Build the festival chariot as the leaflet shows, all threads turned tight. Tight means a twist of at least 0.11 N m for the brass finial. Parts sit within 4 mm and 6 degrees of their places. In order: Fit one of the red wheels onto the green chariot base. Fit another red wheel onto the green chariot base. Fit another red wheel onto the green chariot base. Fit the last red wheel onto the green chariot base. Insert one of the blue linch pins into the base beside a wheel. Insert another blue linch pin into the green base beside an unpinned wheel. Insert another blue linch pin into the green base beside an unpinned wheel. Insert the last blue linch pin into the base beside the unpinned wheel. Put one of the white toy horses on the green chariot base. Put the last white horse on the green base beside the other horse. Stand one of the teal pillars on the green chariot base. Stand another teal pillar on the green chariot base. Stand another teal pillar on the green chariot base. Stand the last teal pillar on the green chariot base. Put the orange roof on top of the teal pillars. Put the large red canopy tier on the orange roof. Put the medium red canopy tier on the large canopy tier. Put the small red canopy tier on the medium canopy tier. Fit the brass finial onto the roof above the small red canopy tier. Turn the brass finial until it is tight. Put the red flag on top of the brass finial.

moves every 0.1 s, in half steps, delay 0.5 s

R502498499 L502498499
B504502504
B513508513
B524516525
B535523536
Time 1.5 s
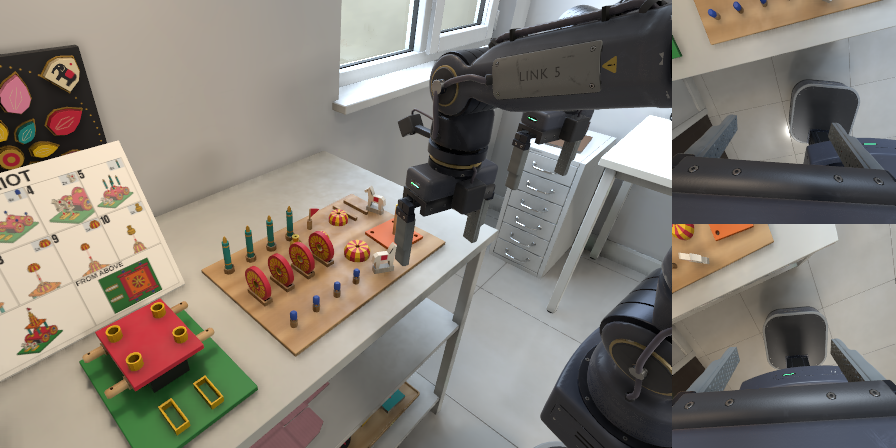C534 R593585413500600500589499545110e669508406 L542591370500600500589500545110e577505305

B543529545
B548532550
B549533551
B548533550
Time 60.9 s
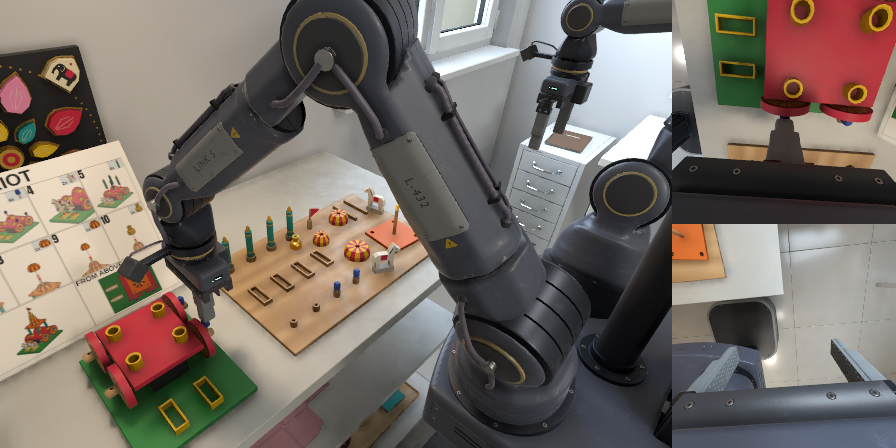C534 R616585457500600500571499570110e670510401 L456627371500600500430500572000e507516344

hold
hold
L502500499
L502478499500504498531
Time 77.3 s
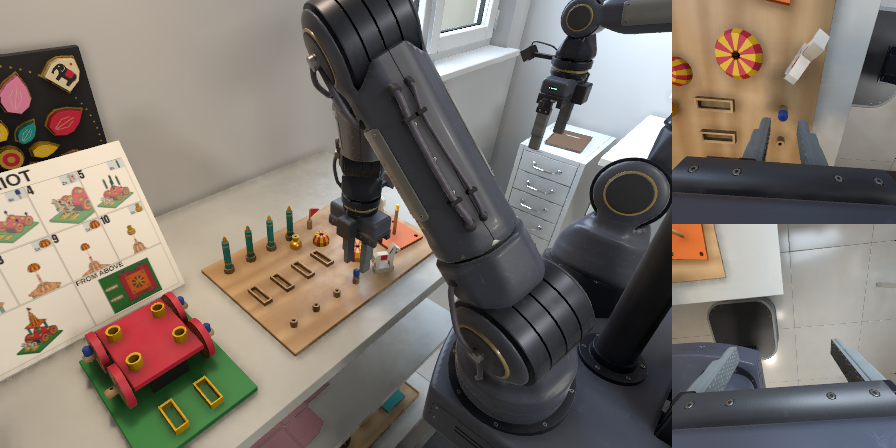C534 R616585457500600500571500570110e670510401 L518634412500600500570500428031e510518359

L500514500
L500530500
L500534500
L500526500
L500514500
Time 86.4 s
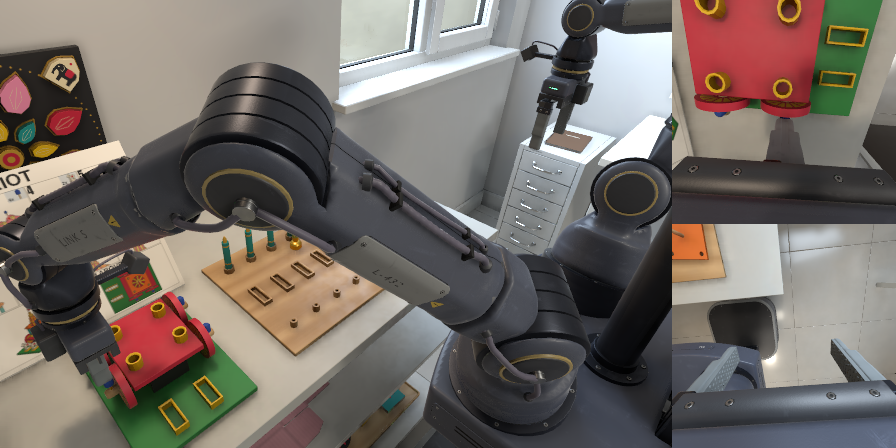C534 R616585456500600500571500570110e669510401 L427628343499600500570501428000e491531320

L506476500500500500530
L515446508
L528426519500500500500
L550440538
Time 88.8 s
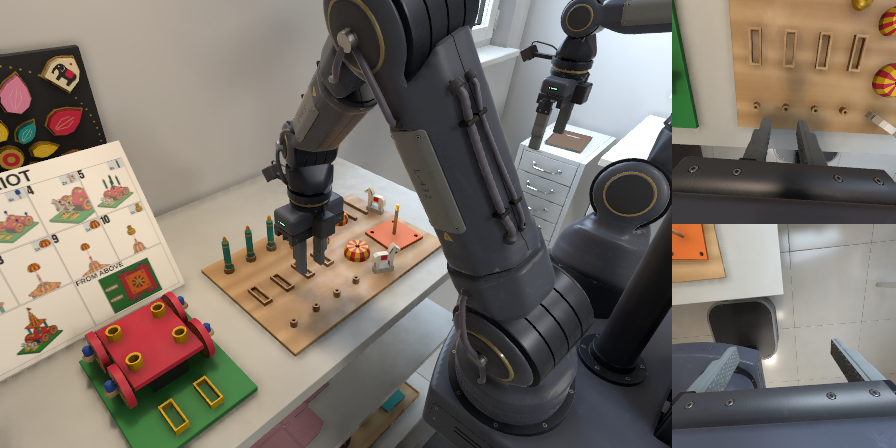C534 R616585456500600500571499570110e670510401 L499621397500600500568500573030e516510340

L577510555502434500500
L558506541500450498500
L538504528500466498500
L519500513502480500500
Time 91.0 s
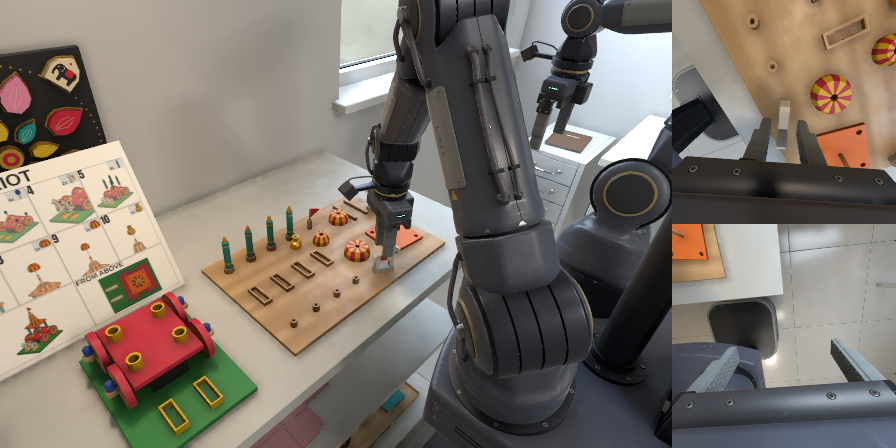C534 R616585457500600500571500570110e670510401 L532634423501600500473500596030e534513372

L502498499500500500470
hold
hold
hold
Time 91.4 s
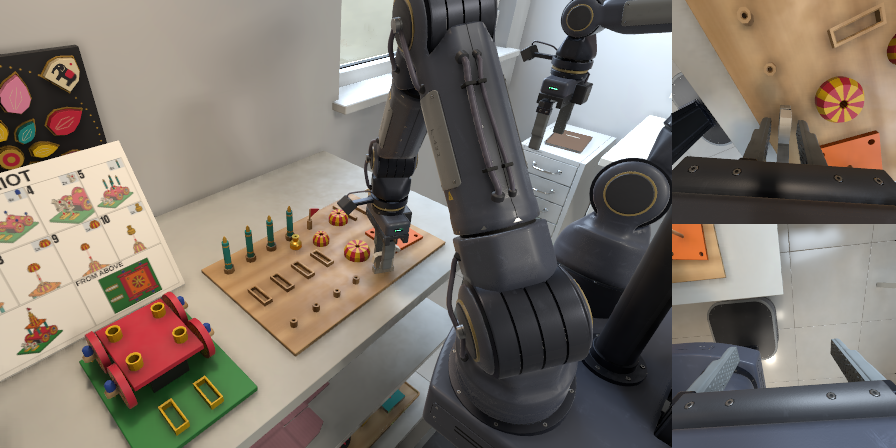C534 R616585457500600500571500570110e670510401 L532640422500600500475500597030e533517377

hold
hold
hold
hold
L496486493500502500500
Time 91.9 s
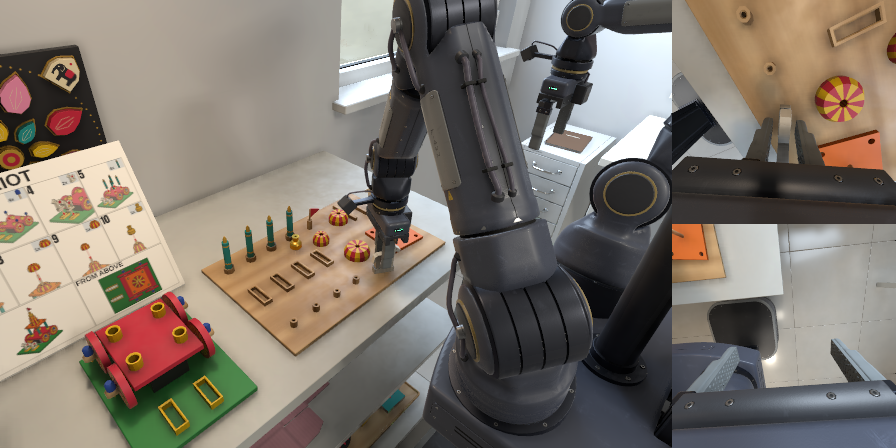C534 R616585457500600500571500570110e670510401 L533640423500600500475500597019e533517377

L487472484500506500500
L468466465500514500500
L448466446500522500500
L433464431500528500500
L428466426500532500500
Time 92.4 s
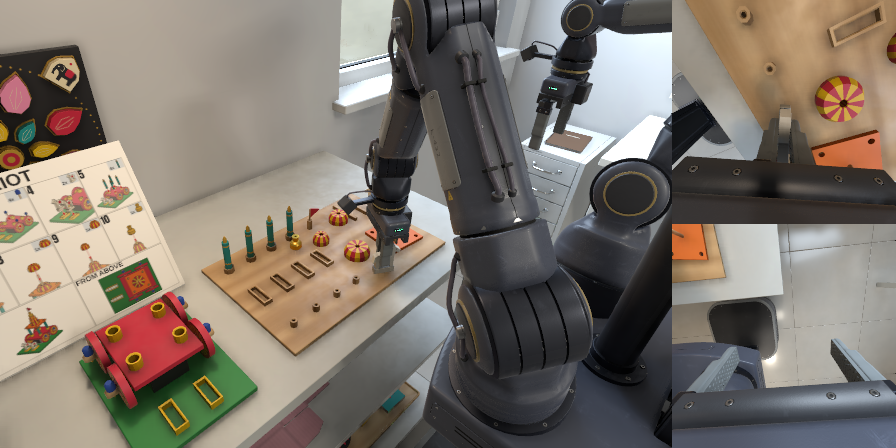C534 R616586457500600500571500570110e670510401 L532639422500600500475500597011e533517377

L425468423500534500500
L423472421498534500500
L423476421498534500500
L423480421500534502500
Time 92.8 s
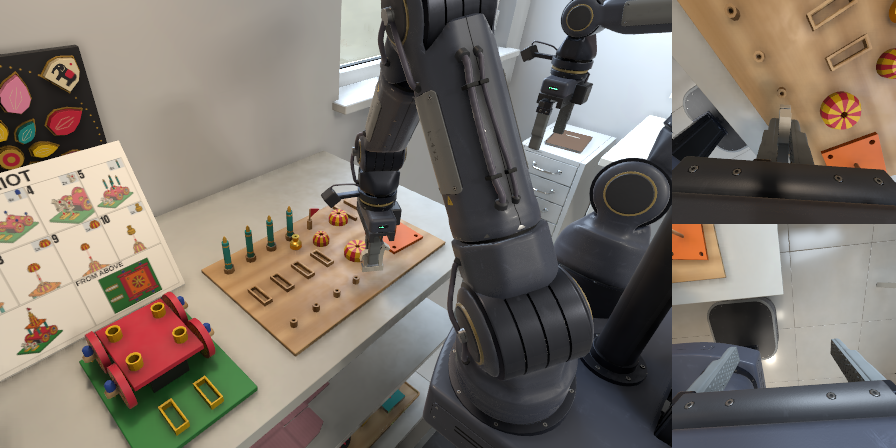C534 R616586457500600500571500570110e670510401 L524632414500600500488500599011e529512368

L423482423500534502500
L421486420500536500500
L423492423500536500500
L421496420500538502500
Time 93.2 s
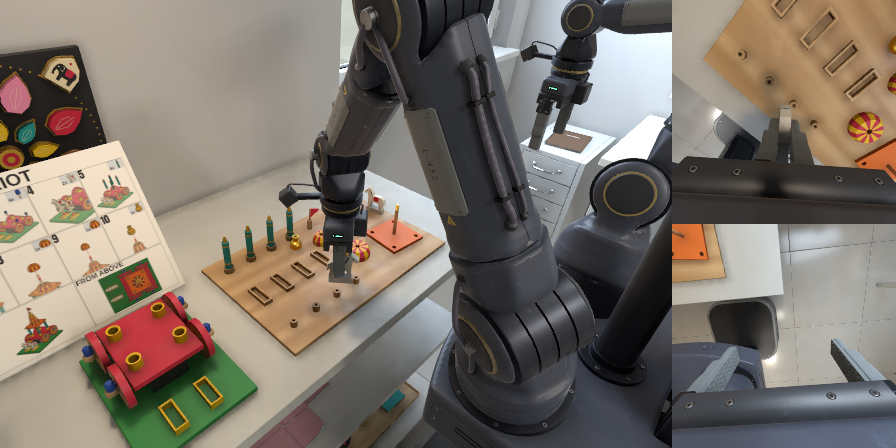C534 R616585457500600500571500570110e670510401 L507625398501600500513500599011e521509349

L423500423500538502500
L423504423500536500500
L425508423500536500500
L426510426500534502500
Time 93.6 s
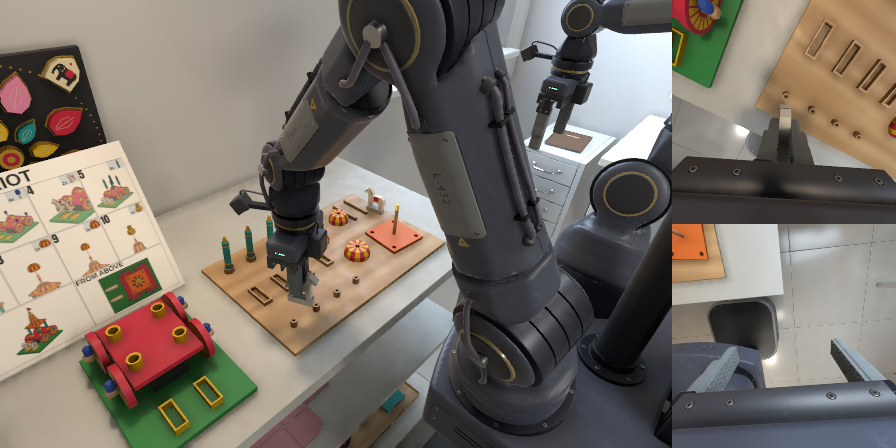C534 R616585456500600500571500570110e670510401 L490622380501600500539499592011e519508335

L426512426500522502500
L425514423
L426522426
L434530434
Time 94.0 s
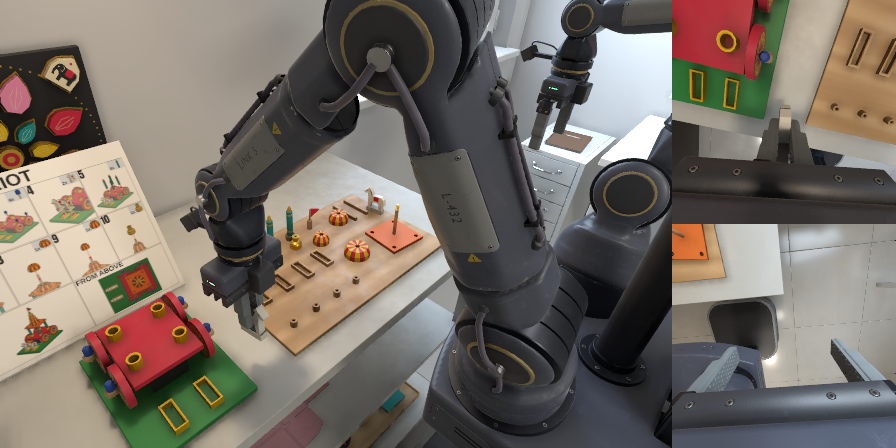C534 R616585456500600500571500570110e670510401 L472623364501600500562499578011e516510328

L459538457
L486538482
L499522498
hold
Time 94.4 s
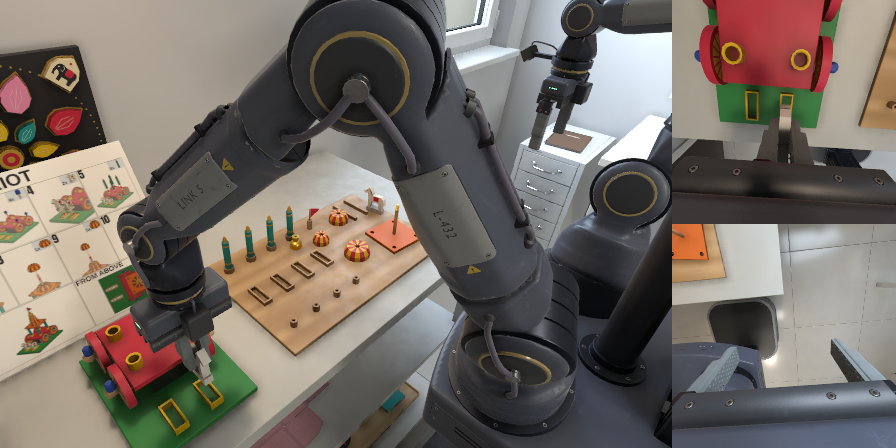C534 R616585456500600500571500570110e670510401 L456626347501600500572499570011e510514325

hold
hold
hold
hold
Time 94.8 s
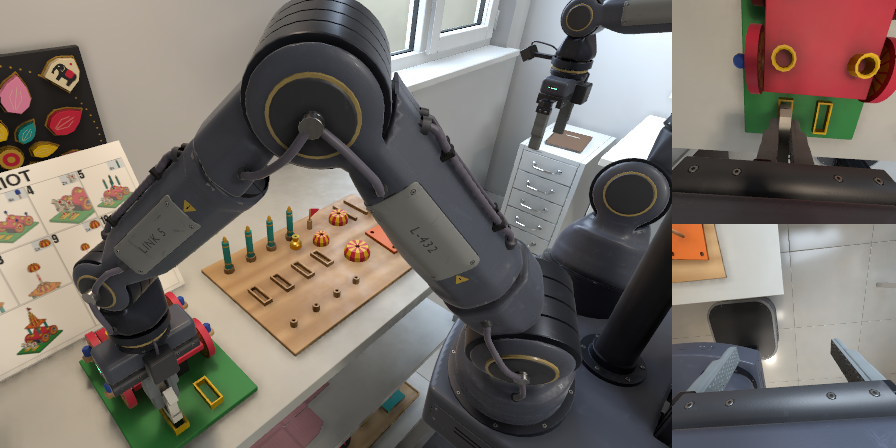C534 R616585456500600500571499570110e670510401 L448634340501600500572499570011e502519324

L504500501
hold
L502498500
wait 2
L502504499
L502510499498500500500
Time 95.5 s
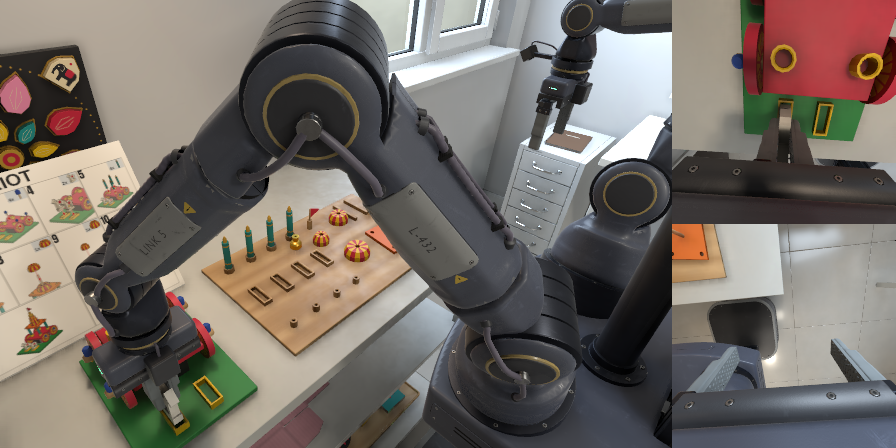C534 R616585456500600500571499570110e670510401 L448634340500600500572500570011e501520325

L502514499
L500512498
L502514499
L502514499
L502508499
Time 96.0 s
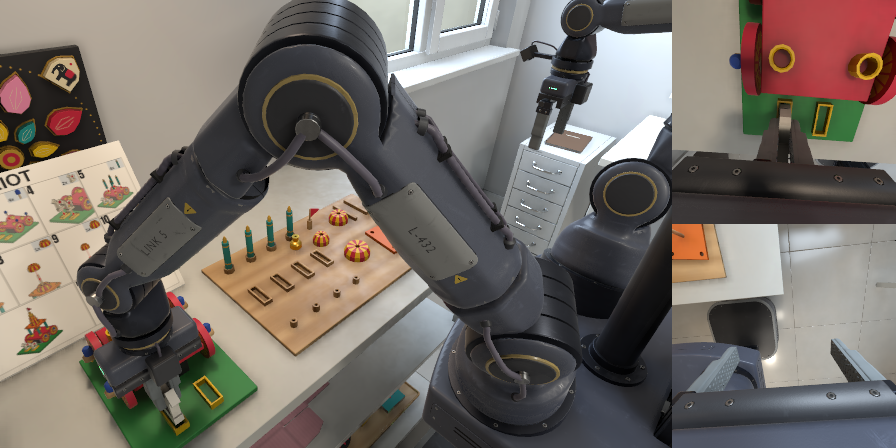C534 R616585456500600500571499570110e670510401 L449635340501600500572500570011e501520325

hold
hold
L502502500500500500510
L502502500500500500509
